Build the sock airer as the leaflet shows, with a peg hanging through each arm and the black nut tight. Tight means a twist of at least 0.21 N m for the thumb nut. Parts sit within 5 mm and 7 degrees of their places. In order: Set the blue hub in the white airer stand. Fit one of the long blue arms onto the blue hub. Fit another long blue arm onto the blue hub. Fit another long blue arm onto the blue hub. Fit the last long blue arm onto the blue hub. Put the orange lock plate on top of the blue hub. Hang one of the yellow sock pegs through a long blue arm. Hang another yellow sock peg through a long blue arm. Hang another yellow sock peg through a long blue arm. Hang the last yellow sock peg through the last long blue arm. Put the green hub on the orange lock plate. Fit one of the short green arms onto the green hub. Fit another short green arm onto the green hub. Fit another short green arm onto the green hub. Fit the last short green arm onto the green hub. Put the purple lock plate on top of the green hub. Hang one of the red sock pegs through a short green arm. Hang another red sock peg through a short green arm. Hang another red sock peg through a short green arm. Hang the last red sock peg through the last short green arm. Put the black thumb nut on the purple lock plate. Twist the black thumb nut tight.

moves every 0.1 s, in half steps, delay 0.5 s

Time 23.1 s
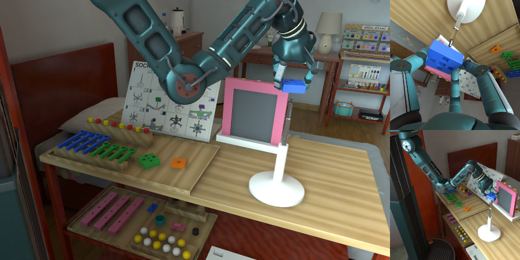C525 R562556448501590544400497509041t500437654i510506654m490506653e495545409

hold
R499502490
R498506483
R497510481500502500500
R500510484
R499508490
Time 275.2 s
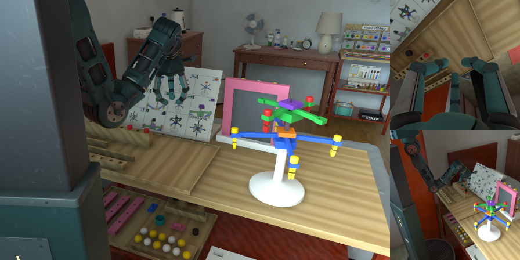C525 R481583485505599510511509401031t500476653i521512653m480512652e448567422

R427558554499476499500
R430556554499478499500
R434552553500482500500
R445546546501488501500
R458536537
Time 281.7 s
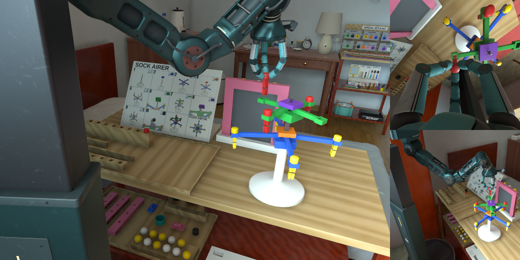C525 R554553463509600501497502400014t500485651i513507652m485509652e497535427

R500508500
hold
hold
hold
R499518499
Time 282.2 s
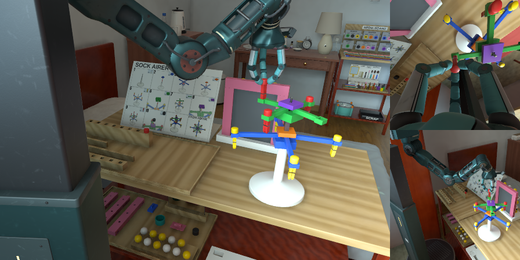C525 R553558463508600501498501400014t500485651i513507652m485509652e496537426

R500536497
R501542499
R501538499
R501528499
R501516499
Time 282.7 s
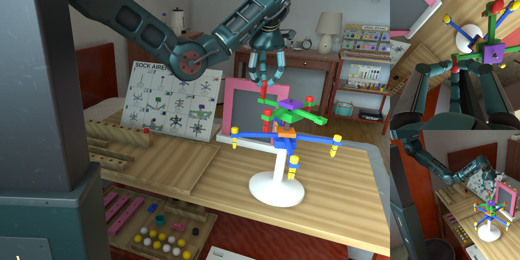C525 R553559463508600501498502400014t500485651i513507652m485509652e496537426

hold
hold
hold
Rt500506497i491496496m508495496
Rt500499500i499500500m501500500
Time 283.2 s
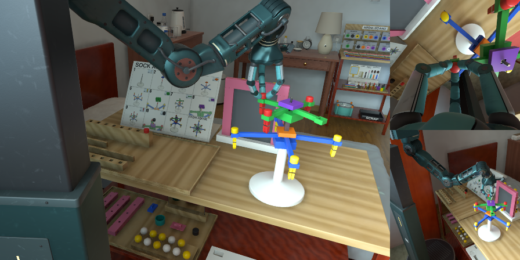C525 R554569463508600501498501400014t500485651i513507652m485509652e493541425

Ri501500500m499500500
Rt500499500i501501500m499501500
Rt500498500i502501500m499501500
Rt500497500i502501500m498501500
Rt500495500i506503500m496502500
Rm497502500
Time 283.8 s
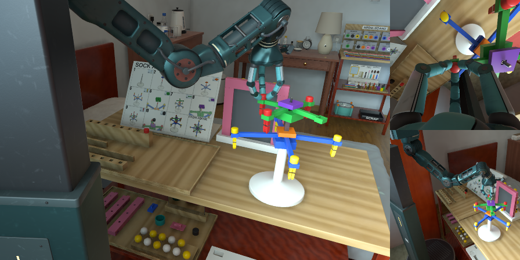C525 R554569463508600501498502400016t500484652i513508652m485509652e493541425

Rt500497500
hold
R500492500
R500476500
R486464518502492496500
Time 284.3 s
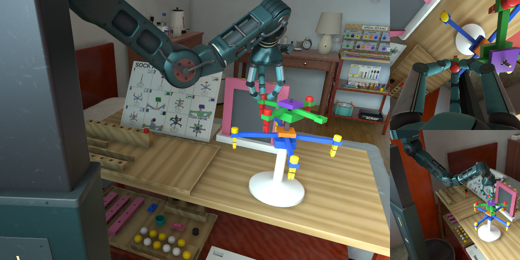C525 R554569463508600501498502400023t500480652i517510652m482511652e493541425

R464462547505476490500
R453482568507458481500
R457512575512438471500
R464538571512428465500
R474548561509424462500
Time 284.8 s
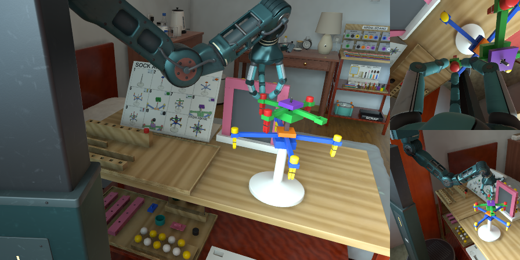C525 R554567463508600501498501400030t500477652i520512652m480512652e493540425

R479552548504424462500
R479554543500426460500
R476556542495426459500
R473560539491426457500
R468560536489426457500
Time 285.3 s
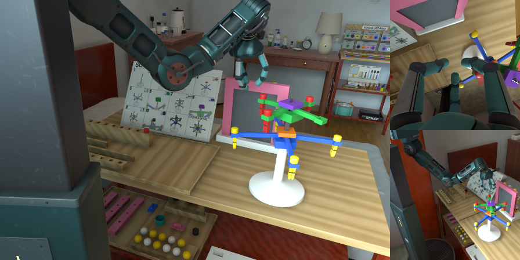C525 R544566480525595516541504409030t500477652i520512652m480512652e486546430

R464558532484428458500
R460556530480428456500
R456552528476430457500
R450550525473430460500
R445546522471430461500
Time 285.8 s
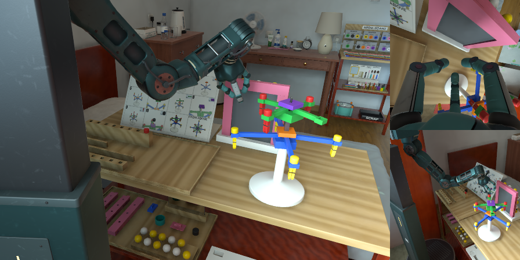C525 R538581492540583538587478457030t500477652i520512652m480512652e478552431

R442542519470430463500
R439538516467430463500
R439532516465430467500
R438530515464430468500
R438526512464428471500
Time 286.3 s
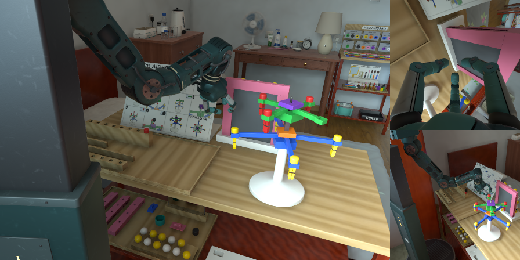C525 R529594500542576549581444517030t500477652i520512652m480512652e468556434

R437524510462428472500
R439520509463428474500
R437518507466426477500
R437516507466426479500
R437514507464426481500
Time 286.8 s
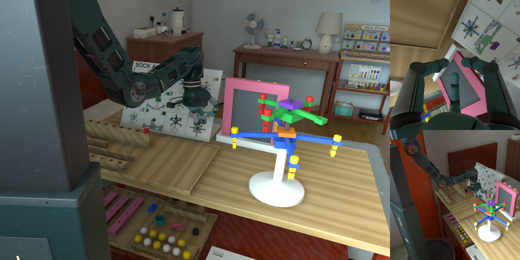C525 R511605505533579551523441577030t500477652i520512652m480512652e457560437

R437512507466424482500
R439512506465422485500
R440510505468422488500
R439508506468422491500
R433508506471424494500
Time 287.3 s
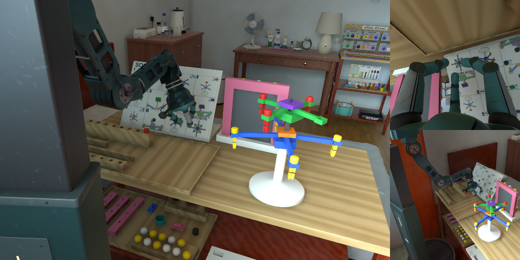C525 R494611507520589541453472584030t500477652i520512652m480512652e447562438

R426508504473428494500
R428506503479440497500
R432506501485458498500
R446504502492476499500
R466502501496488501500
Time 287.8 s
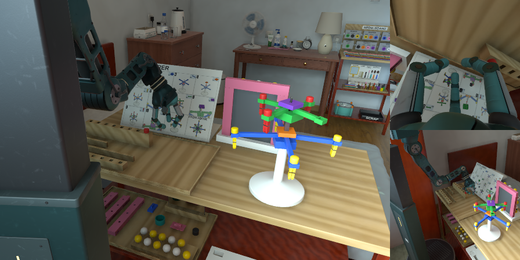C525 R479614508510596524409499541030t500477652i520512652m480512652e440563438

R484500500
hold
R500500500500500500500
R500500500
hold
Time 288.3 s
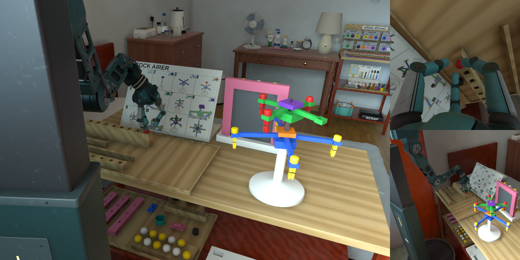C525 R460616509506599508401507488030t500477652i520512652m480512652e434564436

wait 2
R501514501t500504500i496498500m504498500
R501528501
R501528501i496498500m504498500
R500518500t500504500i496498500m504498500
R500508500501500501500t500501500i498499499m502499499
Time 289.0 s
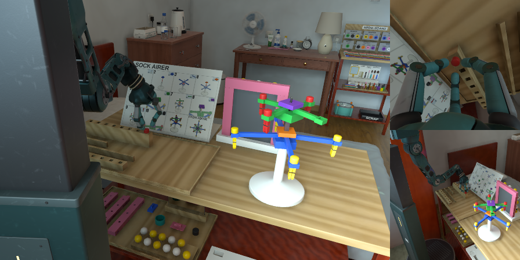C525 R457616509505600507401506485030t500477652i520512652m480512652e433564436

Rt500505498i493496496m508495496
Rt500509496i487492493m513493493
R500496500t500511495i484491492m515491492
R501482501t500508496i487493493m511494494
R501466501t500509495i486492492m512493493
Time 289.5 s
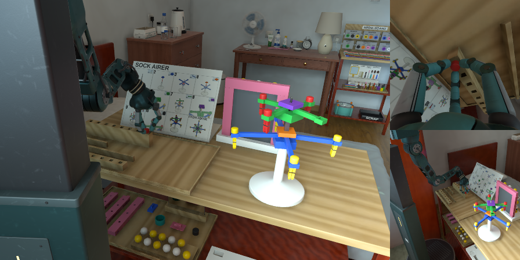C525 R457621509505600507401506485020t500482652i516509652m484509652e433564436

R500448500t500508497i489494495m510494495
R501434499
R510422496
R523416490t500509496i487492493m512493494
R548420476500504500500t500511494i486491491m514492492
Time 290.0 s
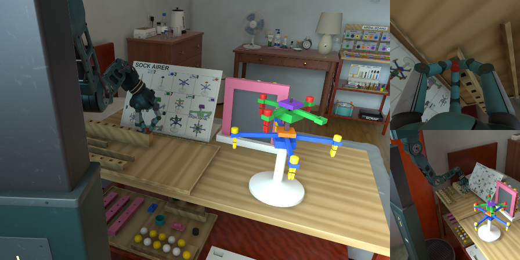C525 R457620509505600507401506485015t500484651i514508651m487508651e433564436

R570428465501508499500t500512494i484490490m515491491
R582438457501510499500
R587444453500510497500
R588450452500512497500t500509495i487492492m513493492
R588452452502512496500t500511494i485491491m514492491
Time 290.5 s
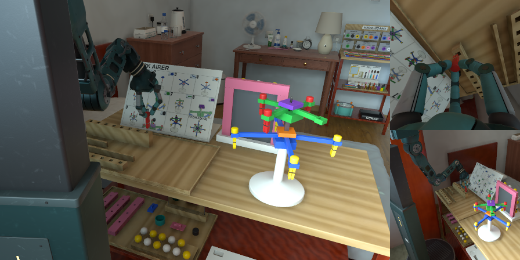C525 R459602508505600508401506485015t500484652i514508652m487508651e434564438

R588452452500512497500t500512494i484490490m515491491
R588454452500512497500t500510495i487492492m512493493
R588454449500512497500t500507497i490493494m509494495
R588454446500512497500
R587454447501512499500
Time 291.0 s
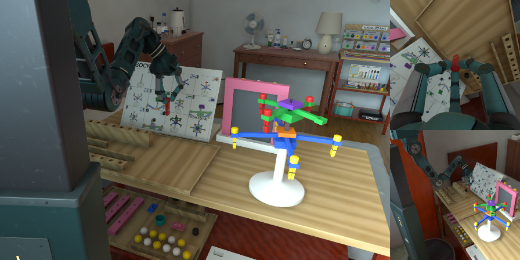C525 R481585497507599509400507494015t500484651i514508651m487508651e442563437

R586454446500512500500
R586454446499512499500
R584454444499512499500
R584454441500512500500
R584454441500512500500
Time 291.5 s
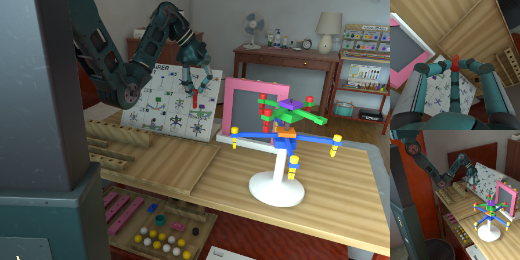C525 R504572483510599509401509505015t500484651i514508651m487508651e454560437

R583454440499512501500
R583456437500512503500
R582460436500512503500
R582464433501512501500
R584470432501512501500
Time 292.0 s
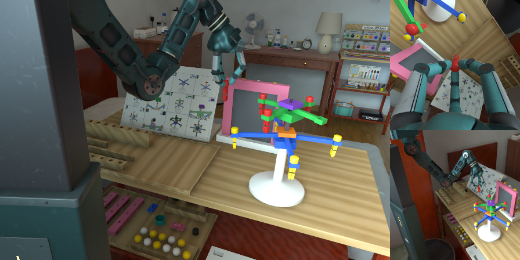C525 R527560468510599508402509516015t500484651i514508651m487508651e471553437

R584480429500510503500
R584492429501510504500t500509496i489492494m510493495
R585502430503510503500t500510495i487491492m512492493
R582514436501508501500t500512494i485490491m514491492
R574524445500506500500i485490490m515491491
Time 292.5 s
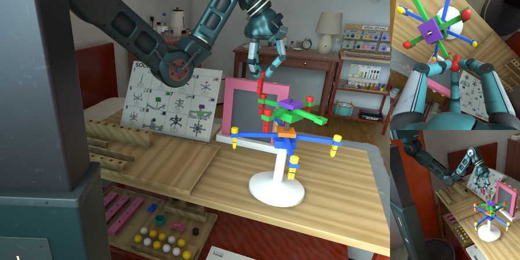C525 R550549451508599507404506527015t500484651i514508651m487508651e489542432

R559526458500504500500i485490490m514491491
R543522470i485490490m514491491
R527516482i485490491m514491492
R515510492i485490491m514491492
R506504498t500508496i490493494m509494495
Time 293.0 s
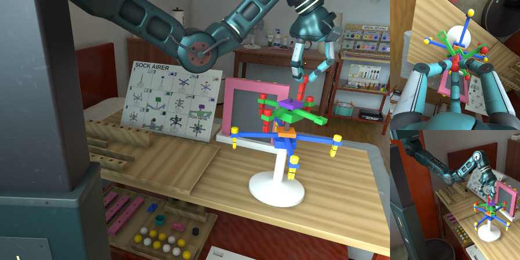C525 R572548432505600508406502535015t500484651i514508651m487508651e502530421

Ri490493494m509494495
R500500500i490492494m509494495
Ri490492494m509494495
Ri490492494m509494495
Ri490492494m509493495
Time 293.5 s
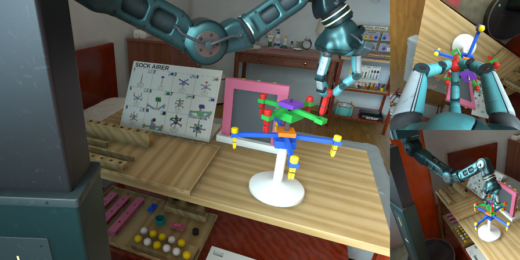C525 R583553424504600508407501537014t500484651i514508651m487507651e506525416

Ri490492494m509493495
Ri490492494m509493495
Ri490492494m509493495
R500506506499502501500i490492494m509493495
R499512508496502504500i490492494m509493495
R500518506i490492494m509493495
R500520503i490492494m509493495
R500518500i490492494m509493495
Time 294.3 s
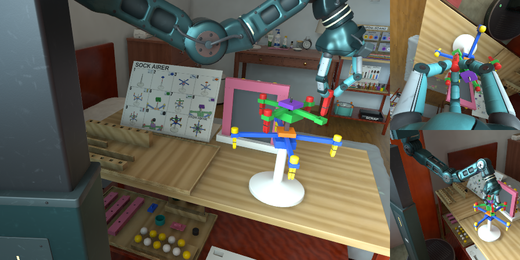C525 R584553424505600507407502537015t500484651i514508651m487508651e506525416

R500514500i490492494m509493495
Ri490492494m509493495
Ri490492494m509493495
Ri490492494m509493495
Ri490492494m509493495
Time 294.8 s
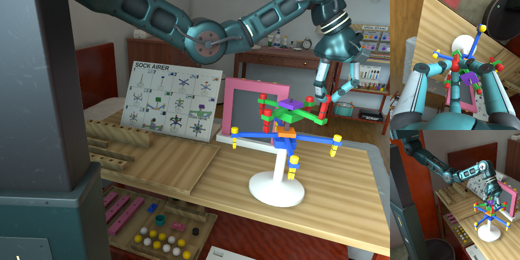C525 R583557425503600505407501538015t500484651i514508651m487508651e506525417

R500504500i490492494m509493495
R499518501i490492494m509493495
R497534500i490492494m509493495
R499542501i490492494m509493495
R499540501i491492494m509493495
R499528501i491492494m509493495
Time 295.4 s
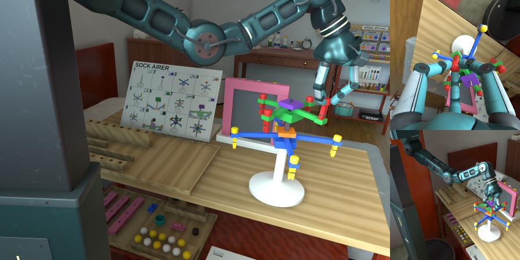C525 R584559425503600505407501538015t500484651i514508651m487508651e505526417

R499514501i490492494m509493495
R499506501i490492494m509493495
Ri490492494m509493495
Ri491492494m509493495
Ri491492494m509493495
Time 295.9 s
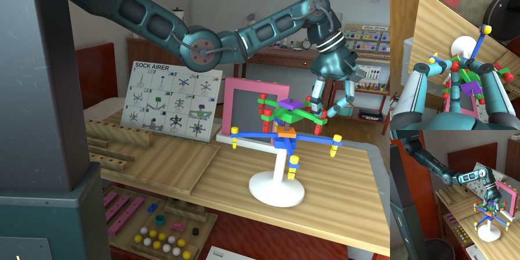C525 R583568425503600505407500538015t500484651i514508651m487508651e503529417

Rt500506497i493494496m507495496
Rt500502499i497498499m502498499
Rt500499500i501500500m499500500
Rt500499500m499501500
Rt500498500i501501500m499501500
Rt500498500i502501500m498501500
Rt500494500i505503500m494504500
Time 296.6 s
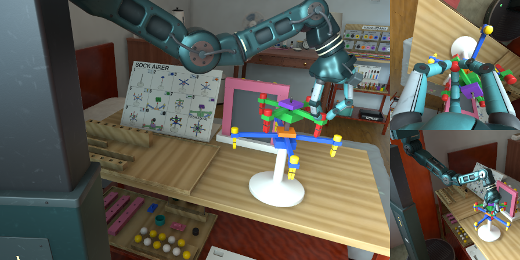C525 R583569426503600506407501538015t500484651i514508651m487508651e503530417

Rt500491500i509505500m490506500
Rt500492501m491505501
Rt500495501i505503501
R500498500
R500484500
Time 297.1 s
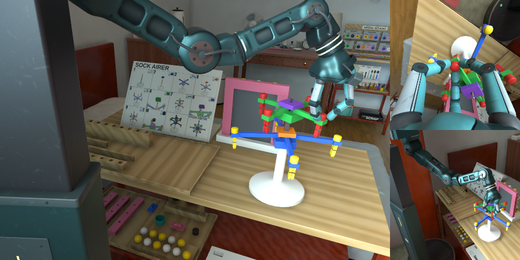C525 R583569426503600506407501538020t500481651i516509652m485509652e503530417

R497464503t500499500
R481442514500498500500i501500500
R461432532500494500500
R440442550500490500500
R424462562500486500500
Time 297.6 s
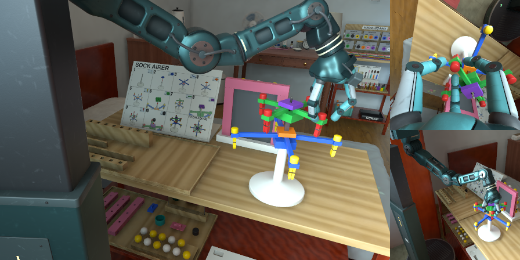C525 R583569426503600506407501538041t500471652i525514652m475514652e503530417

R416482569501480501500
R414494568501476501500
R414504568503474500500
R414510568503474500500
R412518567503472503500
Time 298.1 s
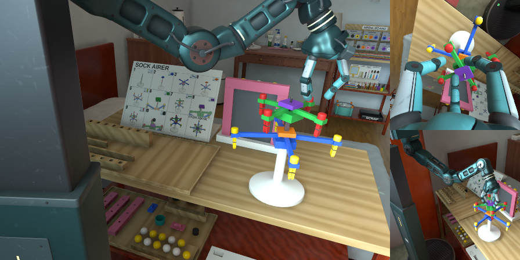C525 R578556430503600506406501535042t500470652i526515652m475515652e502531421

R412522567503472503500
R414528566503472500500
R415530564503472500500
R417534563501472501500
R418536562501472501500
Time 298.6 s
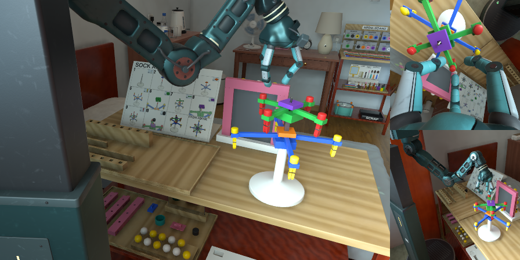C525 R553553450503600508401502513042t500470652i526515652m475515652e490542429

R418540562503472500500
R417542560503472500500
R418544559503472500500
R421544559503472500500
R421548559501472499500
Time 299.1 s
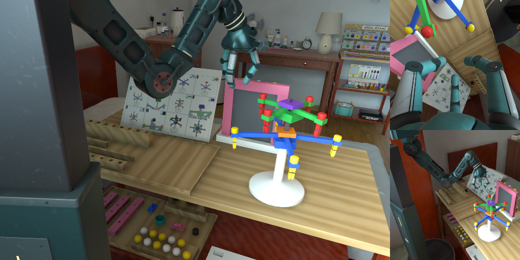C525 R530561468500599510401502487042t500470652i526515652m475515652e475552434

R421550556501472499500
R421552556501472499500
R421552556501472499500
R423554555501472499500
R423556555501472499500
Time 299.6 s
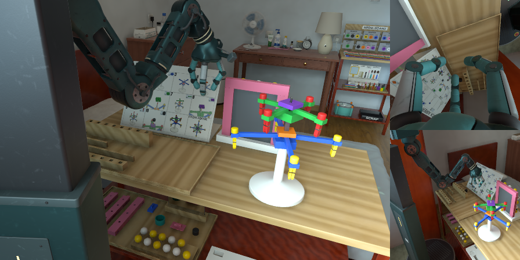C525 R508572484498599512408503462042t500470652i526515652m475515652e460560435

R424558553501472499500
R424558553500472497500
R423560552502472496500
R423560552503470497500
R425562551502470496500
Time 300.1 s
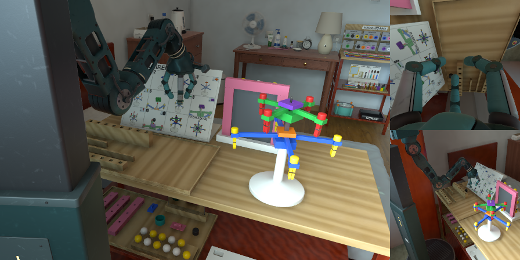C525 R487586499497599511421504439042t500470652i526515652m475515652e447564433

R427562551502472496500
R427564551502474496500
R429564549502478496500
R433562545501482499500
R439556543501486499500
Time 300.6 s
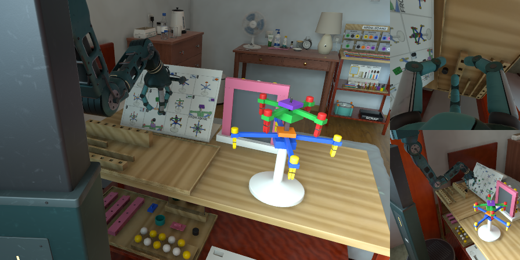C525 R466602514497599510440506420042t500470652i526515652m475515652e440565433

R450546534501492499500
R463536525503496500500
R478524514
R488512508
R496504504500500500500
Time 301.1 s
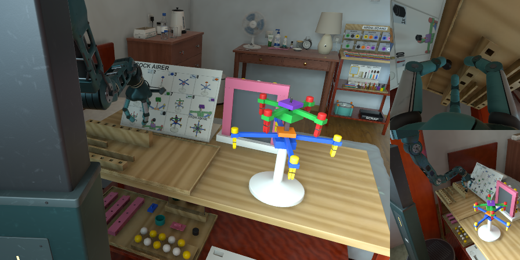C525 R448618526499600510458508409042t500470652i526515652m475515652e435563439

hold
hold
R500500500
hold
hold
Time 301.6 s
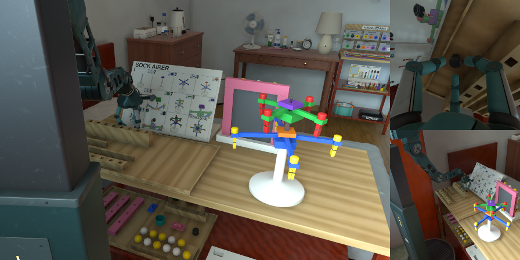C525 R438628533498599510464509407042t500470652i526515652m475515652e432560446

R500518500t500505500i496498500m504498500
R501534501
R501534501t500505500i496498500m504498500
R500522500t500505500i496497500m504498500
Rt500505500i496497500m504498500
R500502500t500505500i496497500m504498500
Rt500501499i498499499m501499499
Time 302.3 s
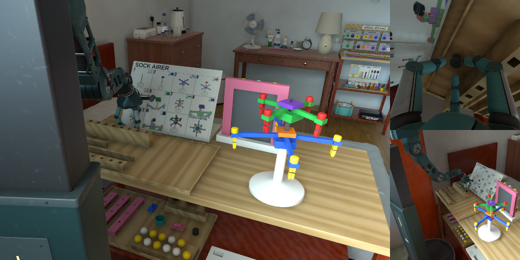C525 R437630533498599510464509407041t500471652i525515652m475514652e432559447

R500498500t500506497i492495496m508495496
R501482499t500512494i485491492m515491492
R507460496t500515493i481489489m519489489
R531438486500504500500m518490491
R555424475499510501500m517490491
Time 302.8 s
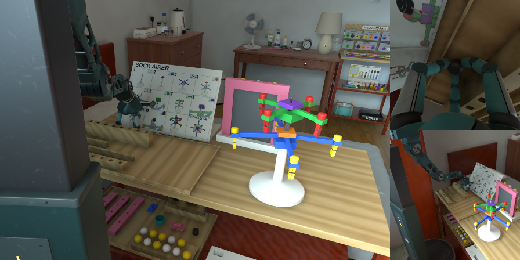C525 R437635533498599510464509407028t500479653i520512653m480511653e432558448

R572424466499516501500
R577428464499520501500
R580434461496526501500
R582436460496528501500
R582438457497530500500
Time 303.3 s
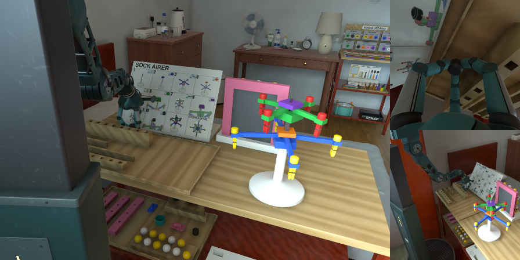C525 R440627532499599511463509408025t500480651i519511652m482510651e433560445

R582440454497530500500
R584442453496530501500
R584442453499528501500
R582444451499528501500
R581446450497528500500
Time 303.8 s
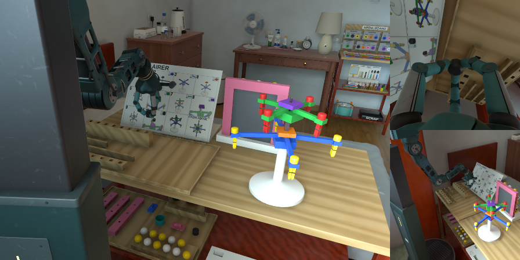C525 R461608522499600509445507417025t500480651i519511652m482510651e439563438

R583446448497528500500
R583448446499528499500
R581450444499528499500
R582452441499528499500
R582452441499528499500
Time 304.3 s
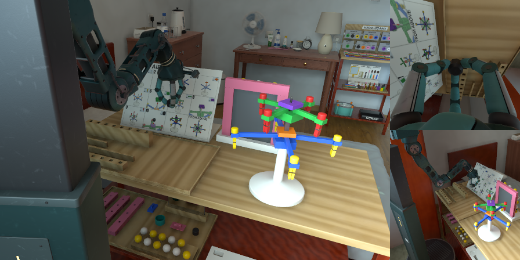C525 R483592509500600508425505435024t500480651i519511652m482510651e446562437

R582454441499528499500
R582456438499528499500
R582458436499528499500
R582460436499528499500
R580462437500526497500
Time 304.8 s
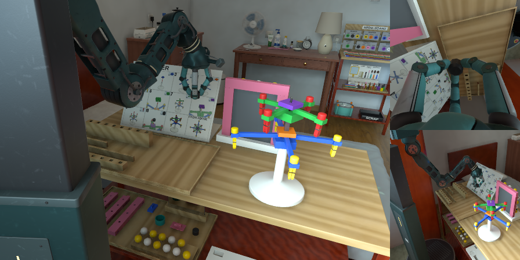C525 R505579494502600507410505456024t500480651i519511652m482510651e456559438

R581464434500526497500
R582468433500526497500
R582470433500526497500
R583474434499524496500
R582480438500520497500
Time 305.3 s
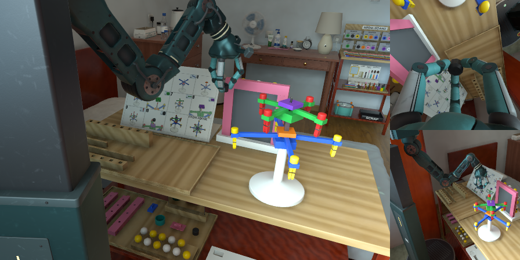C525 R527567477505600506402506481024t500480651i519511652m482510651e470554437

R576486444500514497500
R564492454499508499500
R550496469499504499500
R532498482
R516500491
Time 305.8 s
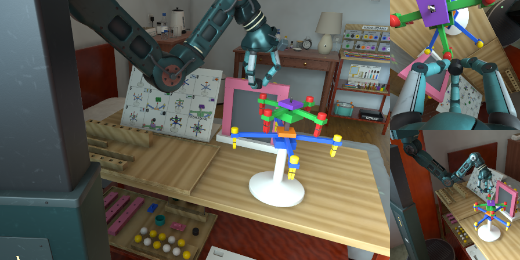C525 R550559459508600505400508505024t500480651i519511652m482510651e484546433

R506500498
hold
R500500500t500513494m517491491
Rm517491491
Rm517492491
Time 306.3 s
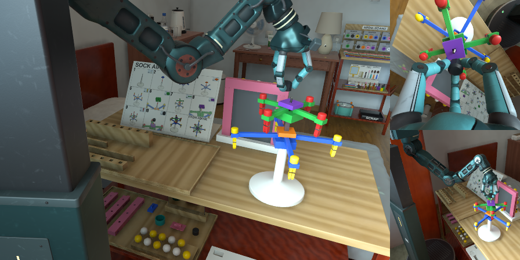C525 R565557448509600504401509513024t500480651i519511652m482510651e493539428

Rm517492491
Rm517492491
Rm517492491
R500500500i481489489m517492491
R505502493m517492491
R511504485499502501500m517492491
R511508482m517492491
R508510485499500501500m517492491
R505508490m517492491
R502506496499500501500m517492491
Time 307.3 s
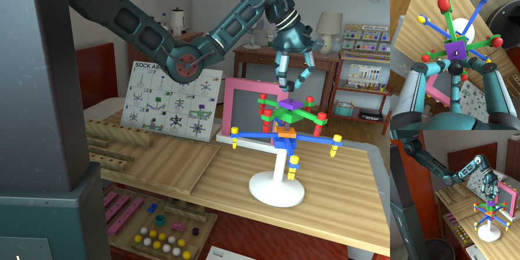C525 R566557448510599504401509512024t500480651i519511652m482510651e493539428

R500510500m517492491
R500514500m518492491
R500510500m518492491
Rm517492491
Rm517492491
